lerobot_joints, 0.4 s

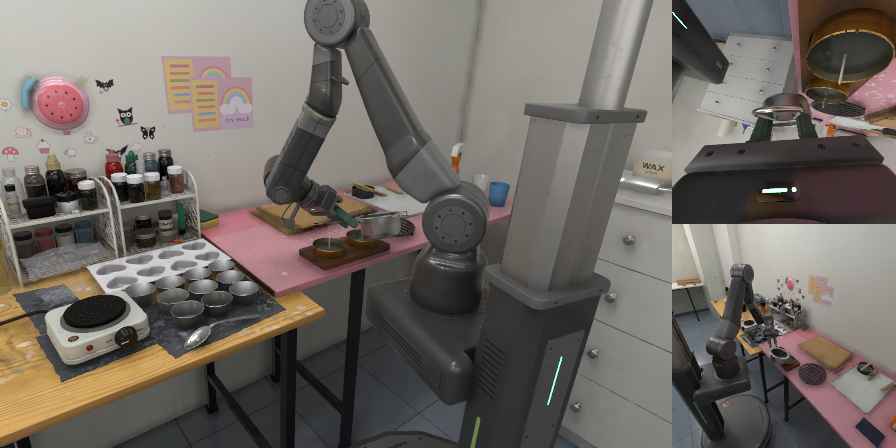R joints -44 45 109 -31 75 -41, 373 70 898, -11 -79 -60, 94 12 -33, 31. Torso joints 440. Base. Camera -545 560 1292, 84 -41 -36, -42 -90 5
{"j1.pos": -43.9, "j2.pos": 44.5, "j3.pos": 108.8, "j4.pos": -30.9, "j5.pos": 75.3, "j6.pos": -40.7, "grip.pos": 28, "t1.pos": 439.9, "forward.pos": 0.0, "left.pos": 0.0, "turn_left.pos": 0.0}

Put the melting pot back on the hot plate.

{"j1.pos": -45.9, "j2.pos": 43.2, "j3.pos": 113.5, "j4.pos": -35.9, "j5.pos": 69.3, "j6.pos": -27.8, "grip.pos": 0, "t1.pos": 440.0, "forward.pos": 0.0, "left.pos": 0.0, "turn_left.pos": 0.0}
